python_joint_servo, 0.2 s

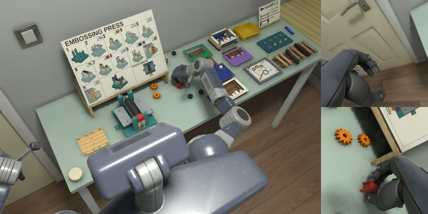R joints 60 67 -69 49 82 -58 -54, 604 -484 26, 8 -14 -99, 88 48 0, 15, tips 15 31 124, 24 61 125, 6 62 125, -10 40 60, -21 41 54. L joints 76 85 -71 122 62 -92 60, 432 309 201, 0 0 -100, -94 -35 0, 37, tips 15 -20 124, 24 -72 125, 6 -73 125, -10 -40 66, -21 -39 59. Torso joints 528. Base. Camera -157 84 1124, 51 -30 -81, -51 -86 0
right.servo_j([1.050, 1.173, -1.203, 0.849, 1.433, -1.016, -0.942])
right.gripper.move(0.015)
right.move_thumb(0.015, 0.031, 0.124)
right.move_index(0.024, 0.061, 0.125)
right.move_middle(0.006, 0.062, 0.125)
right.move_ring(-0.010, 0.040, 0.060)
right.move_little(-0.021, 0.041, 0.054)
left.servo_j([1.321, 1.478, -1.240, 2.125, 1.085, -1.601, 1.050])
left.gripper.move(0.037)
left.move_thumb(0.015, -0.020, 0.124)
left.move_index(0.024, -0.072, 0.125)
left.move_middle(0.006, -0.073, 0.125)
left.move_ring(-0.010, -0.040, 0.066)
left.move_little(-0.021, -0.039, 0.059)
torso.move(0.528)
base.move(0.000, 0.000, 0.000)

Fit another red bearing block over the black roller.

right.servo_j([1.051, 1.177, -1.201, 0.854, 1.432, -1.021, -0.936])
right.gripper.move(0.001)
right.move_thumb(0.017, 0.053, 0.116)
right.move_index(0.022, 0.048, 0.121)
right.move_middle(0.005, 0.052, 0.120)
right.move_ring(-0.010, 0.041, 0.057)
right.move_little(-0.021, 0.040, 0.053)
left.move_thumb(0.015, -0.020, 0.125)
left.move_ring(-0.010, -0.040, 0.065)
